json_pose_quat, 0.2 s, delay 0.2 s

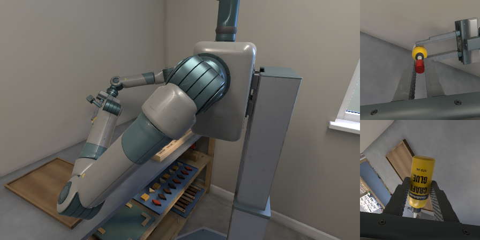R 742 -82 182, 5 73 -68, -66 -49 -57, 41. L 653 -20 236, 75 -48 -46, -10 -76 64, 17. Base. Camera -45 641 614, 33 -85 -40, -93 -37 2
{"right": {"position": [0.742, -0.082, 0.182], "rotation": [0.378, -0.855, 0.333, 0.121], "gripper": 0.041}, "left": {"position": [0.653, -0.020, 0.236], "rotation": [0.331, 0.848, 0.100, 0.402], "gripper": 0.017}, "base": [0.000, 0.000, 0.000]}

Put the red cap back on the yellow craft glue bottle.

{"right": {"position": [0.743, -0.082, 0.182], "gripper": 0.032}, "left": {"position": [0.659, -0.025, 0.231], "rotation": [0.325, 0.849, 0.103, 0.403], "gripper": 0.007}}
